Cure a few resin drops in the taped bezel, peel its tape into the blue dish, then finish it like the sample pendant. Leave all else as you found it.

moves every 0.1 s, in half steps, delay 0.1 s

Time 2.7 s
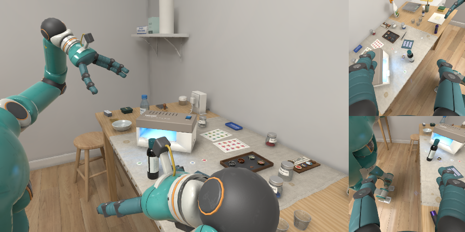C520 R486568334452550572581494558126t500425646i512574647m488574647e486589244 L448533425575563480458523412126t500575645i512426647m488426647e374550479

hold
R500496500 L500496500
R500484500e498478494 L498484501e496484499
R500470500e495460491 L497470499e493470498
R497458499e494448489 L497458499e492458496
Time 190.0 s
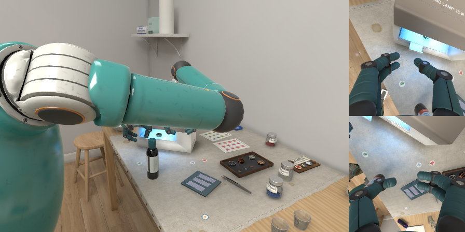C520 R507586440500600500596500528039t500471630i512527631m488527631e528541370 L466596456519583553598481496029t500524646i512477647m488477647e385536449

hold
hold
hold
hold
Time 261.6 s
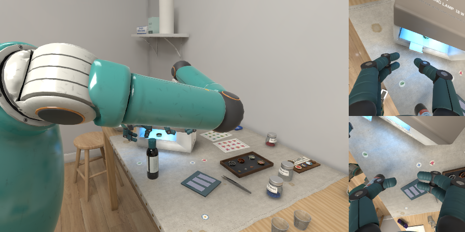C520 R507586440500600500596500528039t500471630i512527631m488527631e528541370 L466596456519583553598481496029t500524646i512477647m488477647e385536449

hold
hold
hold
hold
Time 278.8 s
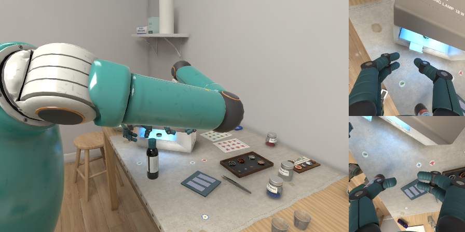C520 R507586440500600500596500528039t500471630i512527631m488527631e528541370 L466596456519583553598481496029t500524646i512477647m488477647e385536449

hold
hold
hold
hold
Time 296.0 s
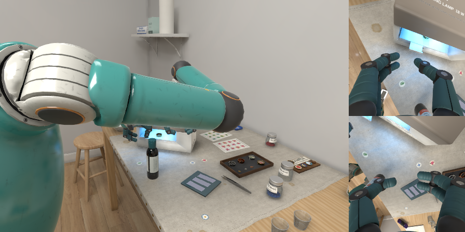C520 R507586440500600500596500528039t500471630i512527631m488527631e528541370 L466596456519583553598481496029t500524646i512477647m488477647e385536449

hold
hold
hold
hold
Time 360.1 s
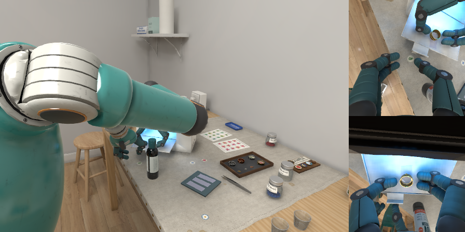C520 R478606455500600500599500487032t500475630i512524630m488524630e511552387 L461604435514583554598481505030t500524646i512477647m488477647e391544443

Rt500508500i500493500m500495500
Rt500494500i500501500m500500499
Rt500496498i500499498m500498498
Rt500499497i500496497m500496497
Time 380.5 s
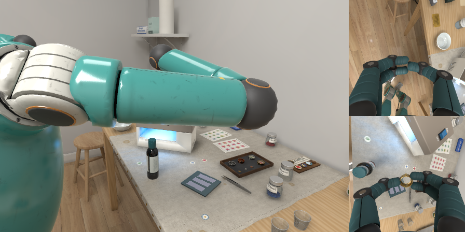C520 R503567429519591538571460558018t500480630i512514630m488515631e535530348 L373562484510591541596480520000t500508628i512496630m488496630e292508443

R500500500 B515512451
B517514445
B519516439
B520517434
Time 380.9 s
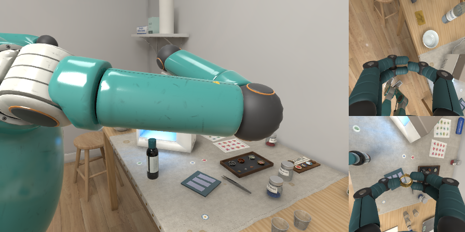C520 R512567420525591534579460547018t500480630i512514630m488515631e532530336 L392562494516591539598480505000t500508628i512496630m488496630e305508465

B522518430
B523518425
B524519422
Lt500487491 B525520419
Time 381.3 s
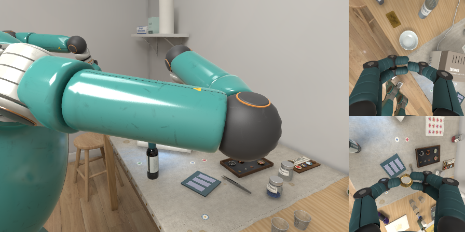C520 R522567405532591528587460529018t500480630i512514630m488515631e524530320 L420562504524591535597480484000t500508628i512496630m488496630e329508493

B526521418
B527521416
B527521415
B527520415
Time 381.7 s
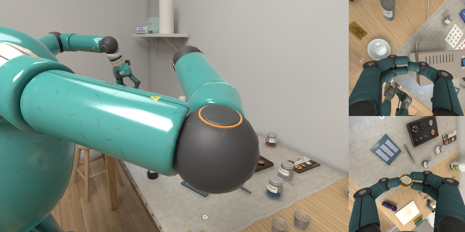C520 R530567387538591520592460507018t500480630i512514630m488515631e510530304 L455562507532591528590480461000t500508628i512496630m488496630e364508519

B526520416
B526521417
Rt500510495i500492496 B525520419
B524519422
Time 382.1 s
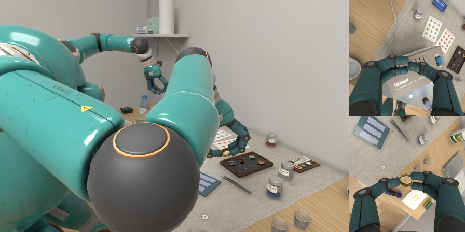C520 R533567366541591510590460484018t500480630i512514630m488515631e493530291 L491562502538591519577480440000t500508628i512496630m488496630e405508536

B523519425
B522518428
B521517433
B519516438
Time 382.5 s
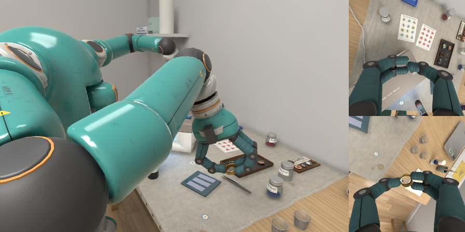C520 R531567348542591500585460464017t500480629i512514631m488515631e475530283 L520562489541591510562480424000t500508628i512496630m488496630e445508542

B518515443
B516513449
B513511456
B511509463
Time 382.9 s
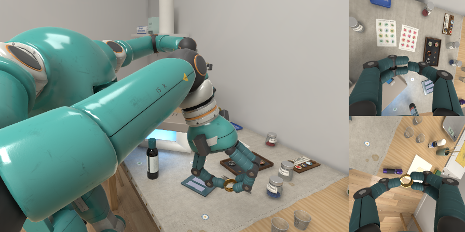C520 R527567335542591493577461451017t500480629i512514631m488515631e461530280 L539562476542591503549480415000t500508628i512496630m488496630e475508540

B509508470
B507506476
B505505484
B503503492
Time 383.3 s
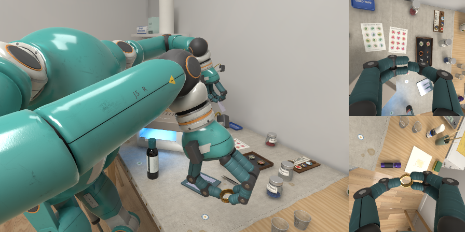C520 R524567328541591490573461444017t500480629i512514631m488515631e452530280 L549562468542591499541480411000t500508628i512496630m488496630e492508537

Li500514489
hold
hold
hold
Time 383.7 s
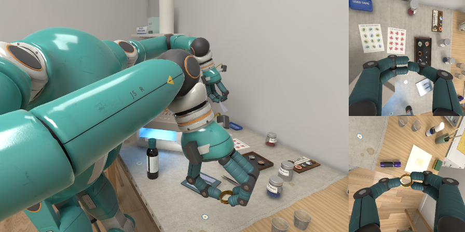C520 R524567328541591489573460444017t500480629i512514631m488515631e451530280 L549562468543591499541480411000t500508628i512496630m488496630e494508537

hold
L505504509503498501500
L509508520507498502500
L517514536512496504500
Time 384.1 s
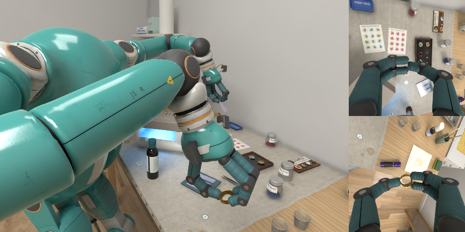C520 R524567328541591489573460444017t500480629i512514631m488515631e451530280 L550563469542591501541481411000t500508628i512496630m488496630e494508537

L525520553517492507500
L533528569522488509500
Rt500508497i500491495m500490494 L537532580527488510500
L541536585529488511500
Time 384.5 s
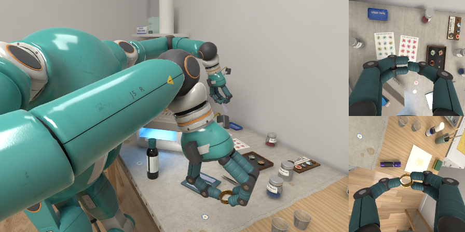C520 R524567328541591489573460444017t500480629i512514631m488515631e451530280 L556568482536592516548496412000t500508628i512496630m488496630e495510536

L541538585529486511500
L540538583529486509500
L538540584529488509500
L538542584529488509500
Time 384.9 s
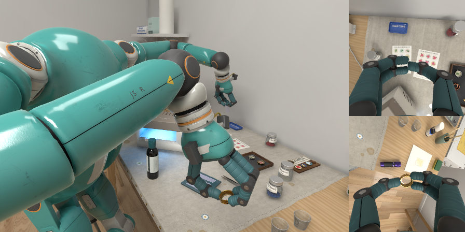C520 R524567328541591489573461444017t500480629i512514631m488515631e451530280 L564576501526589538555518419000t500508628i512496630m488496630e499514534

L540544583529488509500
L539546582529488509500
L538544578527488510500
L533540569524490508500
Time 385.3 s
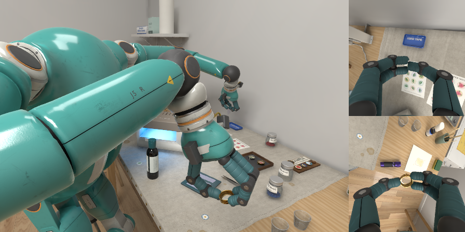C520 R524567328541591489573460444017t500480629i512514631m488515631e451530280 L572585519515581557560539430000t500508628i512496630m488496630e504521530

L529532558521492505500
L521524541514494504500
L513514525509496501500
L506506511504500501500
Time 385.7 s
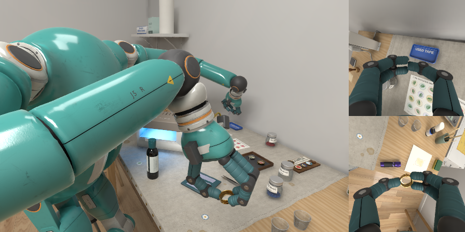C520 R524567328541591489573460444017t500480629i512514631m488515631e451530280 L577591531508573568562550439000t500508628i512496630m488496630e509528525

hold
hold
hold
hold
L503512503
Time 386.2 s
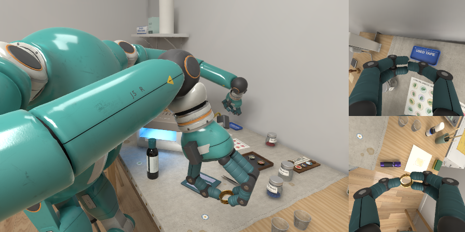C520 R524567328541591489573460444017t500480629i512514631m488515631e451530280 L577592531508572569562551440000t500508628i512496630m488496630e509528524

L508524506
L515542505
L520550508500498500500
L515550507
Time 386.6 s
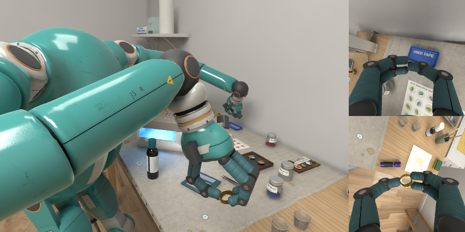C520 R524567328541591489573460444017t500480629i512514631m488515631e451530280 L580598532507572569562551440000t500508628i512496630m488496630e510531522

L510540505
L505530502
L501520502
L500510500
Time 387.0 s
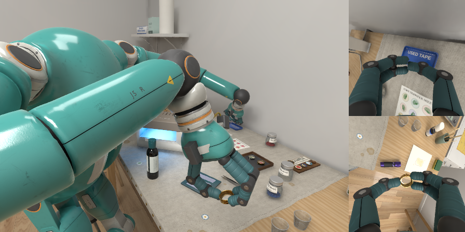C520 R524567328541591489573460444017t500480629i512514631m488515631e451530280 L582606533507572569562551441000t500508628i512496630m488496630e512537518

hold
hold
Lt500490494i500511492m500509495
L500500500t500497498i500504497m500503498
Lt500501500i500499500m500499500
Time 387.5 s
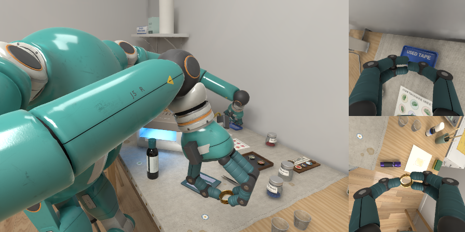C520 R524567328541591489573460444017t500480629i512514631m488515631e451530280 L582607533507572569562551440000t500508629i512496630m488496630e512537518

Lt500502500i500498500m500498500
Lt500503500i500496500m500497500
Lt500504500i500496500m500496500
Lt500508501i500492500m500492500
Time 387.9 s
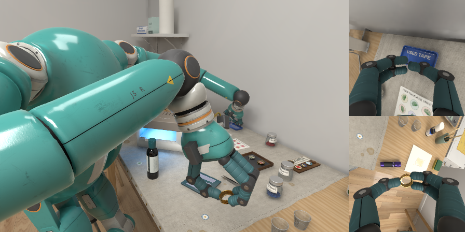C520 R524567328541591489573461444017t500480629i512514631m488515631e451530280 L582607533507572569562551440000t500511629i512493630m488494630e512537518

Lt500508501
Lt500507500
Li500497501
hold
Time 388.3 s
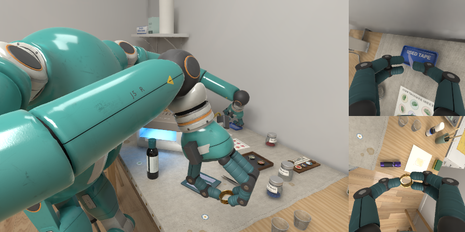C520 R524567328541591489573461444017t500480629i512514631m488515631e451530280 L582607533507572569562551440015t500519629i512487630m488487630e512537518

L500500500497502499500t500501500m500499500
L502502499494504496500t500500501
L503504501487508494500t500499501
Rt500508498i500490494m500489493 L504506501482510491500t500498501
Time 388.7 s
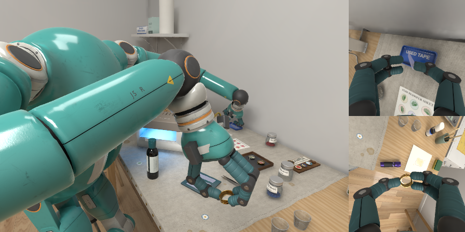C520 R524567328541591489573461444017t500480629i512514631m488515631e451530280 L582607533510574566562548438017t500520629i512486631m488486630e512537519

L506506500479512488500t500498500
L506508498476514487500t500498500
L506508500474516488500
L508508499474516488500
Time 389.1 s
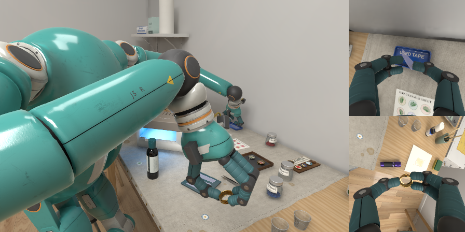C520 R524567328541591489573461444018t500479630i512514630m488514631e451530280 L583609533522582552559532425015t500518630i512486631m488486630e506534526

L508508497474514486500
L505510496474514486500
L506510498474514488500
L506510498476516487500
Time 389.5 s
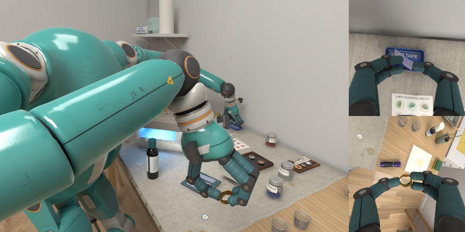C520 R524567328541591489573461444018t500479630i512514630m488514631e451530280 L585611532535588533552511415015t500518630i512486631m488485630e500531533

L506508500476514487500
L504508499474514488500
L504508501476514487500t500499499e482490515
L504508499479512488500
